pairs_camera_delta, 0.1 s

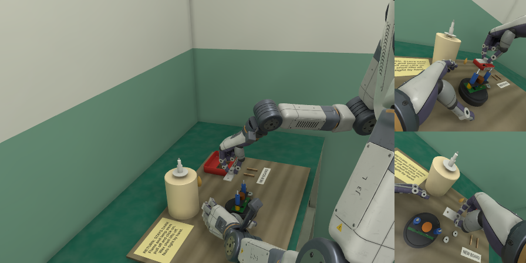R 110 121 1072, 5 90 43, -90 -14 41, 4, tips 15 34 124, 15 61 125, 7 45 65, -10 41 59, -22 41 53. L 104 239 995, 40 9 91, 84 35 -41, 96, tips 15 24 116, 21 -118 116, 5 -119 118, -12 -119 114, -28 -115 94. Base. Camera 696, -6 -90 -43

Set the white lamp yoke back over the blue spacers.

R: position x=+12 y=+7 z=-49 rotation rx=-0.2 ry=-0.2 rz=-0.5 grip=-4 thumb thumb_x=+1 thumb_y=+11 thumb_z=-3 index index_x=+2 index_y=-11 index_z=-3 middle middle_x=+0 middle_y=+0 middle_z=-2 ring ring_x=+0 ring_y=+0 ring_z=-1 little little_x=+0 little_y=+1 little_z=-2 | L: position x=+0 y=+0 z=+0 thumb thumb_x=+0 thumb_y=+0 thumb_z=+0 index index_x=+0 index_y=+0 index_z=+0 middle middle_x=+0 middle_y=+0 middle_z=+0 ring ring_x=+0 ring_y=+0 ring_z=-1 little little_x=+0 little_y=+0 little_z=+0 | base forward=+0 left=+0 turn_left=+0.0
